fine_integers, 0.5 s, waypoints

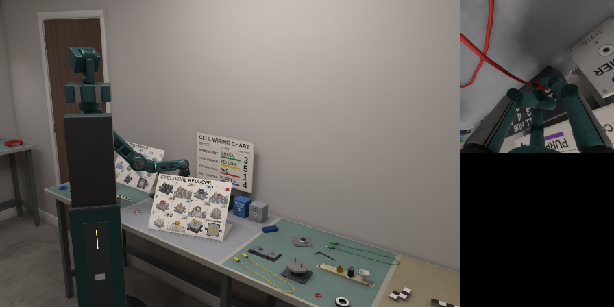R 164 -559 912, 26 -52 -81, 72 -46 52, 17, tips 0 22 125, 13 8 156, -11 6 153. Base. Camera -1899 -174 1805, 92 -26 -28, -27 -96 3
16377,-55878,91155,22608,11148,66,1668,0,2226,12451,1323,764,15604,-1073,619,15281,0,0,0

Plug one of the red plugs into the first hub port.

16863,-56457,91140,22607,11152,69,163,0,2191,12419,111,57,15008,-371,247,15132,-1,0,-1
